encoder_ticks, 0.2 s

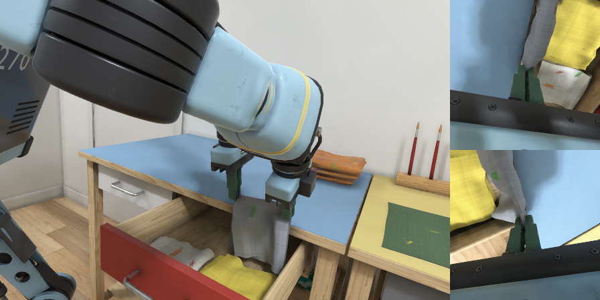R joints 95 28 -92 75 80 -51 -89, 617 -108 815, 25 34 -91, 63 65 42, 4. L joints 106 2 -109 74 79 -72 34, 524 -15 817, 14 7 -99, -66 -73 -15, 3. Torso joints 442. Base. Camera 375 -587 1058, 19 95 -23, 98 -18 9
3126,2366,1003,2897,2958,1464,1033,4,3250,2074,811,2893,2944,1229,2435,3,442,0,0,2048

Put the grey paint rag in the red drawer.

3122,2388,1000,2926,2947,1470,1044,3,3254,2059,797,2896,2948,1237,2454,0,442,0,0,2048
